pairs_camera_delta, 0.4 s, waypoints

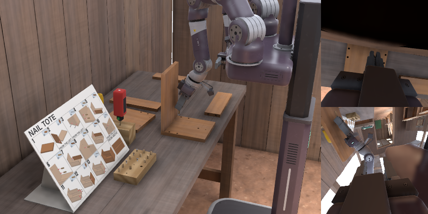R 281 -183 1982, -36 40 -84, 93 17 -32, 49. L 81 -4 1928, -41 76 51, 36 -38 85, 6. Base. Camera 1663, 0 -91 -42

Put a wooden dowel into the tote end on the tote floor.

R: position x=+0 y=+0 z=-1 rotation rx=-0.8 ry=+0.4 rz=-0.3 | L: position x=+16 y=+1 z=+60 rotation rx=+0.1 ry=+0.8 rz=-0.2 grip=-6 | base forward=+0 left=+0 turn_left=+0.0
